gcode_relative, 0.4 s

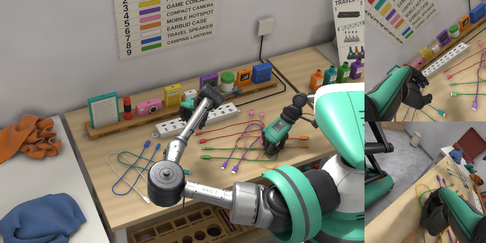R 475 -72 -4, 1 -1 -100, -18 98 -1, 0, tips 18 38 107, 20 50 108, 6 44 72, -10 40 64, -21 39 58. L 557 204 185, 0 1 -100, -100 0 0, 24, tips 15 -28 124, 21 -66 126, 4 -67 125, -12 -67 122, -28 -69 109. Base. Camera -553 779 1324, 67 -31 -67, -42 -91 1

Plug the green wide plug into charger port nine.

T1 G91 G1 X0.2 Y-0.3 Z10.3
T1 M100 (thumb) 0.2 4.1 -3.1
T1 M100 (index) 1.2 -3.3 -3.2
T1 M100 (middle) 0.0 0.1 -2.7
T1 M100 (ring) 0.1 -0.1 -3.4
T1 M100 (little) 0.2 0.1 -2.5
T2 G91 G1 X0.0 Y0.0 Z0.0 A0.0 B0.0 C0.0 S24.2
